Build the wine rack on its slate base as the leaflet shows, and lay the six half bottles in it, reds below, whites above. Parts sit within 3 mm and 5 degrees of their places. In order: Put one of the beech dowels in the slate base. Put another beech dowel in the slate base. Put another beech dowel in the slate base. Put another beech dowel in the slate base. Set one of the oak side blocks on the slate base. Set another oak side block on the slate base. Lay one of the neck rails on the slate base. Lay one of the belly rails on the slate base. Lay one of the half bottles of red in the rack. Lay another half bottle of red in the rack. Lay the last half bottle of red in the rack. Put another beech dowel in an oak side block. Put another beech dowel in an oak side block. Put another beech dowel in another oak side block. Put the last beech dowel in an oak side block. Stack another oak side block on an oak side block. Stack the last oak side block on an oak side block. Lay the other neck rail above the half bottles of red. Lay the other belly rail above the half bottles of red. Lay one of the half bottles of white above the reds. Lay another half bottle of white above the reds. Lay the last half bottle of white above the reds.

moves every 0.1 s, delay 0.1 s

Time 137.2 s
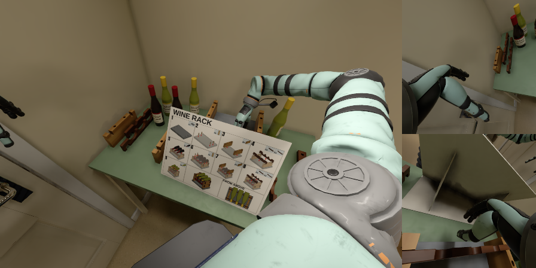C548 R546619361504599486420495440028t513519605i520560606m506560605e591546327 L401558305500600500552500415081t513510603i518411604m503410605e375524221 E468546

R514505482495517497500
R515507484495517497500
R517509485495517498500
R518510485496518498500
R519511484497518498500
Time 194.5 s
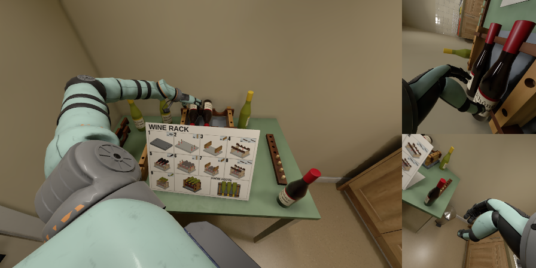C547 R604572251500600500533500594026t512520605i520559605m506559605e609530155 L486620413514584552401513505063t513498604i520423605m505423605e420554339 E542546

Le507484504
Le508485505
Re500499501 Le509485504
Le511487504
Le511488504
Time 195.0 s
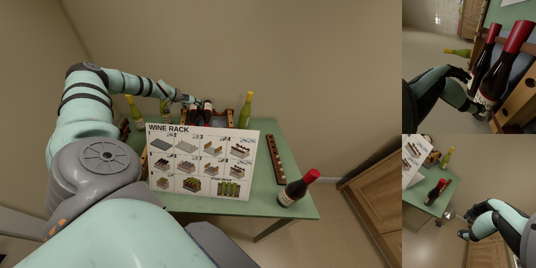C547 R604572251500600500533500594026t512520605i520559605m506559605e609530155 L486620414514584553401513505063t513498604i520423605m505423605e424546342 E542546

Le513485504
L500499498e514487505
Le515487505
Le516487505
Le519486505
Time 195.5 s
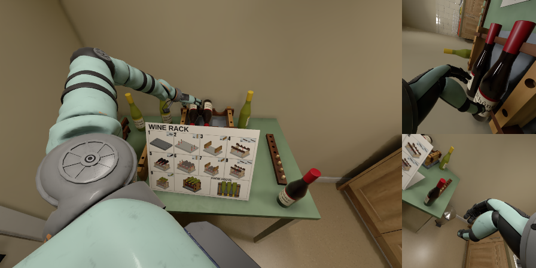C547 R604572251500600500533500594026t512520605i520559605m506559605e609530155 L486620413514584553401513506063t513498604i520423605m505423605e431539344 E542546

Le522486505
Le518490504
L499499499
hold
hold
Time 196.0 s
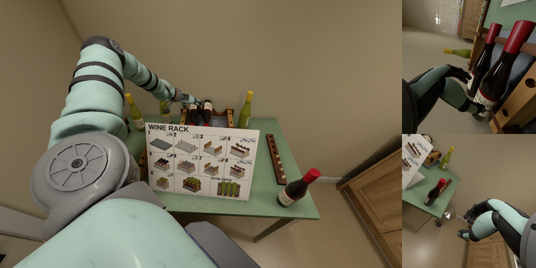C547 R603572251500600500533500594026t512520605i520559605m506559605e608530155 L486620414514584553401513505063t513498604i520423605m505423605e439533346 E542546

L510490491498498497500t500503500i500498500m500497500e494497498
L522481483495497493500t500507500i500493500m500493500e486494494
L530474477494497490500e481495492
L534470474493496488500e479498491
L534469471491496487500e480500491
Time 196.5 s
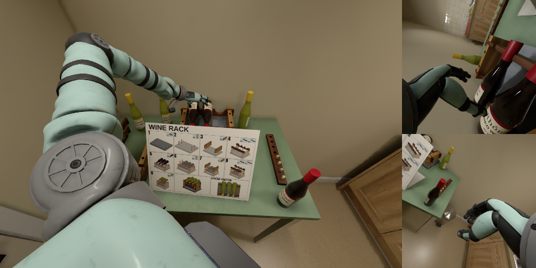C547 R603572251500600500533500594026t512520605i520559605m506559605e609530155 L496612406521585547403524499075t513504604i521416605m505417605e433531343 E542546

L532469469491496487500e483501492
L529468467490496486500e483500491
L525469464489496486500
L521471463488496486500
L516473462487496486500
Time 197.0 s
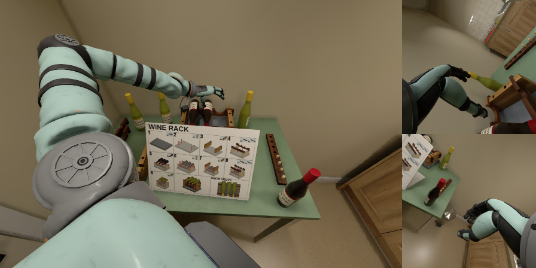C547 R603572251500600500533500594026t512520605i520559605m506559605e609530155 L513595388539586534412546484076t513505604i521416605m505416605e422531338 E542546

L513476461487496486500
L511479461486496486500
L510482463486495488500
L510484465486495489500
L511486467485495489500
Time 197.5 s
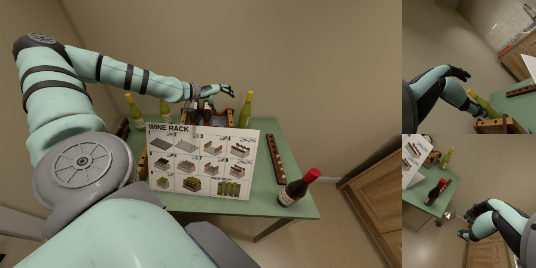C547 R604572251500600500533500594026t512520605i520559605m506559605e609530156 L520583368557581517428559463076t513505604i521416605m505416605e416529333 E542546

L512489470485494489500
L516493473485494490500
L520495474485494490500
L524499476485492491500
L527502478485491492500
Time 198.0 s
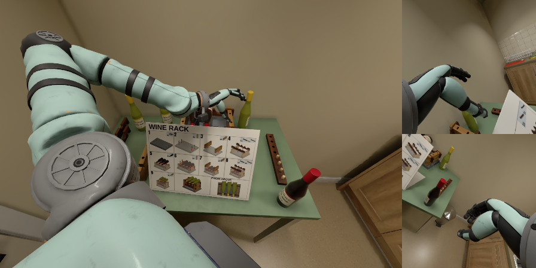C547 R604572251500600500533500594026t512520605i520559605m506559605e609530156 L529579352571571503445557439076t513505604i521416605m505416605e419529335 E542546

L530505479485491493500e542502522
L531509479485490494500
L532512478486489494500
L533515476487488495500
L532517475487488495500
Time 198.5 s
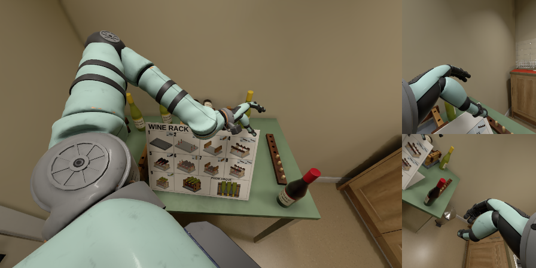C547 R603572251500600500533500594026t512520605i520559605m506559605e609530156 L546585340579561498466542416076t513505604i520416605m505416605e442532346 E542546

L531520474487487496500
L529523471488486496500
L527525469489485496500
L525526467489485497500
L522527466489485497500
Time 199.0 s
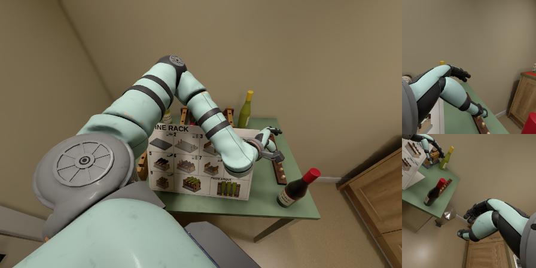C547 R603572251500600500533500594026t512520605i520559605m506559605e608530155 L563598325583556505492521403076t513505604i520416605m505416605e477546349 E542546

L519528464490484497500
L516528464491485497500
L513524468493487497500
L510520473494489498500
L507515480495491499500
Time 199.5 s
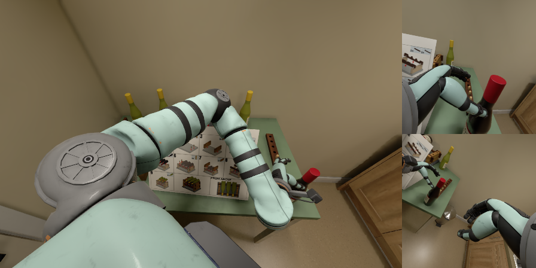C547 R603572251500600500533500594026t512520605i520559605m506559605e608530156 L573613308583553519519504402076t513505604i520416605m505416605e506562334 E542546

L504511486497494499500e516508482
L501505492499497499500
hold
hold
hold
hold
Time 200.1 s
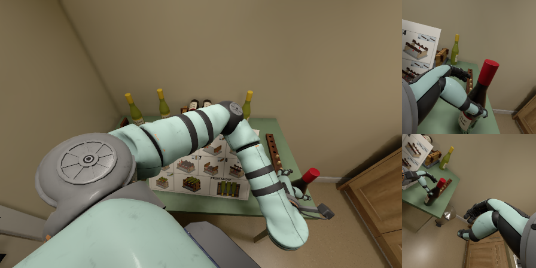C547 R603572251500600500533500594026t512520605i520559605m506559605e608530156 L575617302582552523527500404076t513505604i520416605m505416605e514566326 E542546

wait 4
L497499501
hold
hold
L499499500
hold
L499501500
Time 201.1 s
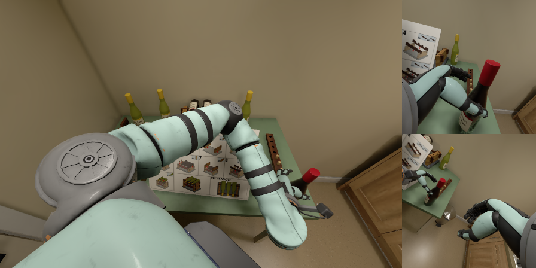C547 R603572251500600500533500594026t512520605i520559605m506559605e608530156 L575617303582553523527500404076t513505604i520416605m505416605e514566326 E542546

L501510500499500500500
L504520499
L505525500499501499500
L505526501
L504525501e488532494
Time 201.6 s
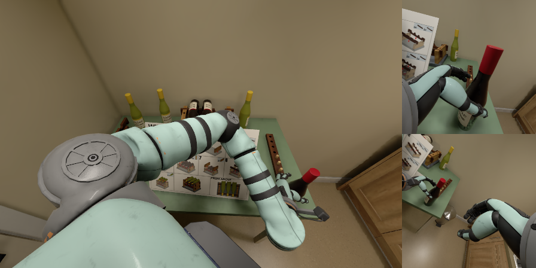C547 R603572251500600500533500594026t512520605i520559605m506559605e608530156 L577625303582553522527499404076t513505604i520416605m505416605e512574325 E542546

L504523501
L503518501
L501512501
L500506500
hold
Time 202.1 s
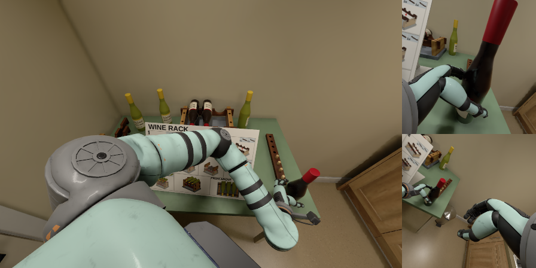C547 R603572251500600500533500594026t512520605i520559605m506559605e608530156 L580637303582552522526499404076t513505604i520416605m505416605e508586321 E542546

hold
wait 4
Lt500494500i500505500m500505500
hold
hold
Lt500495500i500504500m500505500
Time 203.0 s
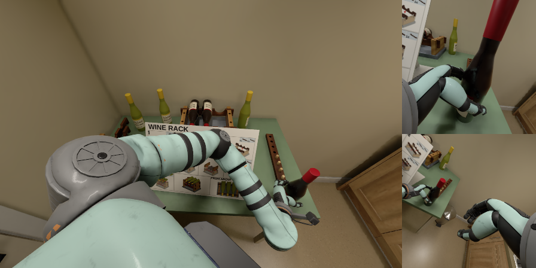C547 R603572251500600500533500594026t512520605i520559605m506559605e608530156 L580638303582552522526499404067t513500604i520421606m505420605e508587321 E542546

Lt500495500i500504500m500505500
Lt500494500i500504500m500505500
Lt500495500i500504500m500505500
Lt500495500i500504500m500499500
Lt500495500i500499500m500499500
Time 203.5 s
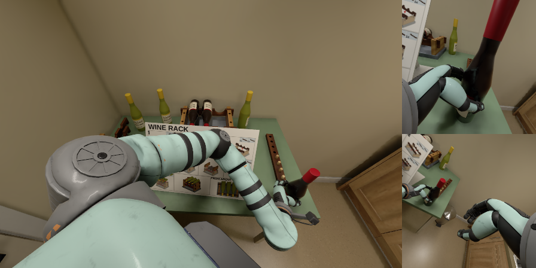C547 R603572251500600500533500594026t512520605i520559605m506559605e608530156 L580638303582552522526499404056t513493604i520425605m505425606e508587321 E542546

Lt500495500i499502500m500503499
Lt501484499i499509500m500510499
Lt502474495i499516499m500515497
L498492501501500501500t502471494i499517499m500516498
L499482502502500501500t502470493i499517498m500517497e500494505
L501473505506501503500t504470493e502487507
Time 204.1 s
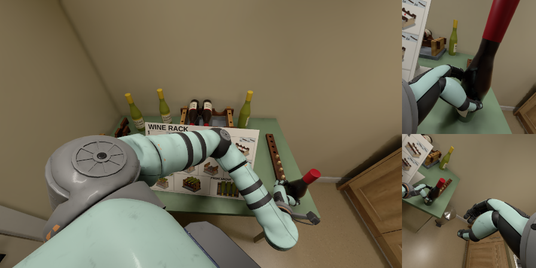C547 R603572251500600500533500594026t512520605i520559605m506559605e608530156 L580636303582553522526500403052t510490604i520427605m505426605e508586321 E542546

L501468509511503507500t506470493
L500465514514504509500t507469493i499515499
L499463518515504510500
L497462522515504511500
L494463527515504511500e497461516
